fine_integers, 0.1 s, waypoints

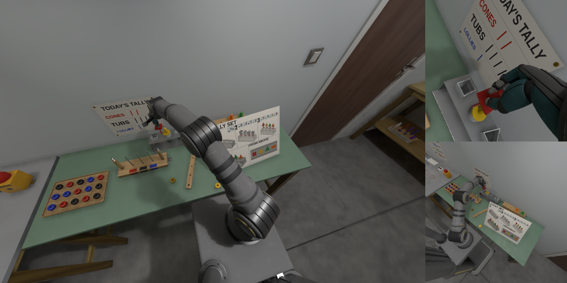R 605 294 196, 0 0 -100, 90 43 0, 8, tips 13 30 104, 18 49 105, 3 51 105. Base. Camera 12 140 757, 58 -16 -80, -26 -97 0
60510,29380,19629,-16736,-26560,14,800,1285,2954,10404,1770,4901,10485,298,5127,10503,0,0,0

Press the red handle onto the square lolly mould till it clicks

62372,34232,19662,-15241,-27420,-93,0,1186,3557,10202,1747,4660,10389,384,4629,10321,-39,-21,-1
